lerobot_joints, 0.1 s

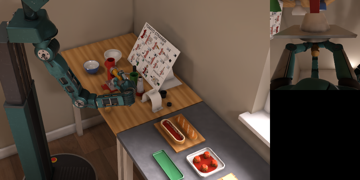R joints 6 20 85 73 -95 -142, 423 187 1029, -51 86 2, -74 -44 50, 19, tips 0 -17 150, 15 9 151, -16 9 151. Torso joints 704. Base. Camera 564 -1535 2335, -2 77 -63, 100 3 0
{"j1.pos": 6.2, "j2.pos": 19.6, "j3.pos": 84.9, "j4.pos": 72.7, "j5.pos": -95.2, "j6.pos": -141.9, "grip.pos": 13, "thumb_x.pos": 0.0, "thumb_y.pos": -16.9, "thumb_z.pos": 150.1, "index_x.pos": 15.4, "index_y.pos": 8.9, "index_z.pos": 150.9, "middle_x.pos": -16.2, "middle_y.pos": 9.4, "middle_z.pos": 150.8, "t1.pos": 704.4, "forward.pos": 0.0, "left.pos": 0.0, "turn_left.pos": 0.0}

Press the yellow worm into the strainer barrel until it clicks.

{"j1.pos": 6.5, "j2.pos": 19.8, "j3.pos": 84.6, "j4.pos": 72.7, "j5.pos": -95.5, "j6.pos": -142.1, "grip.pos": 4, "thumb_x.pos": 0.0, "thumb_y.pos": -17.9, "thumb_z.pos": 150.1, "index_x.pos": 15.4, "index_y.pos": 8.9, "index_z.pos": 151.9, "middle_x.pos": -16.2, "middle_y.pos": 9.3, "middle_z.pos": 151.8, "t1.pos": 704.4, "forward.pos": 0.0, "left.pos": 0.0, "turn_left.pos": 0.0}
